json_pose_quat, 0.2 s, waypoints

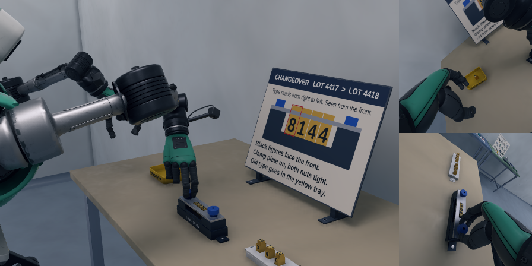R 497 -84 67, 1 1 -100, -35 -94 -1, 18, tips 12 30 125, 26 62 126, 6 64 125, -10 43 56, -22 42 51. L 437 185 164, 0 -1 -100, -100 -1 0, 51, tips 15 -14 124, 23 -80 126, 6 -79 125, -10 -40 66, -21 -39 59. Base. Camera 11 -1055 511, 46 85 -27, 87 -48 -4
{"right": {"position": [0.497, -0.084, 0.067], "rotation": [0.004, -0.984, 0.178, -0.005], "gripper": 0.018, "thumb": [0.012, 0.030, 0.125], "index": [0.026, 0.062, 0.126], "middle": [0.006, 0.064, 0.125], "ring": [-0.010, 0.043, 0.056], "little": [-0.022, 0.042, 0.051]}, "left": {"position": [0.437, 0.185, 0.164], "rotation": [0.003, 0.710, -0.704, 0.002], "gripper": 0.051, "thumb": [0.015, -0.014, 0.124], "index": [0.023, -0.080, 0.126], "middle": [0.006, -0.079, 0.125], "ring": [-0.010, -0.040, 0.066], "little": [-0.021, -0.039, 0.059]}, "base": [0.000, 0.000, 0.000]}

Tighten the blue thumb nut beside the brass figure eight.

{"right": {"rotation": [0.003, -0.984, 0.177, -0.004], "gripper": 0.020, "thumb": [0.013, 0.029, 0.124], "index": [0.026, 0.064, 0.126], "middle": [0.006, 0.066, 0.125], "ring": [-0.010, 0.042, 0.056], "little": [-0.021, 0.042, 0.051]}, "left": {"position": [0.436, 0.185, 0.165]}}
